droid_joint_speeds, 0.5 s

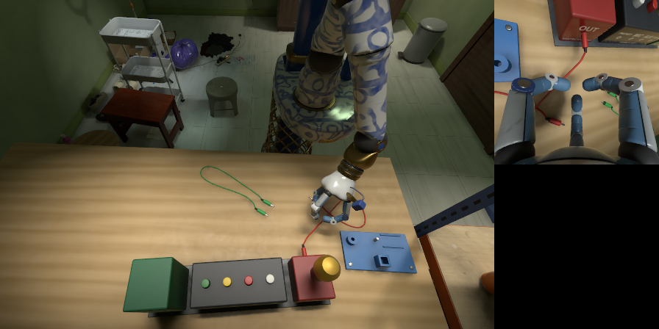R joints 20 34 32 130 73 -44 40, 525 -53 882, 50 -40 -77, -50 -86 12, 22, tips 0 -19 133, 16 9 132, -17 10 133. Torso joints 531. Base. Camera 758 -252 1516, -55 0 -84, 0 100 -1

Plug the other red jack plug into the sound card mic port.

[-0.11, 0.04, 0.03, -0.11, 0.43, -0.16, 0.01, 0.84, 0.000, 0.000, 0.000, 0.000, 0.000, 0.000, 0.000, 0.000, 0.000, 0.000, 0.000, 0.000, 0.000]
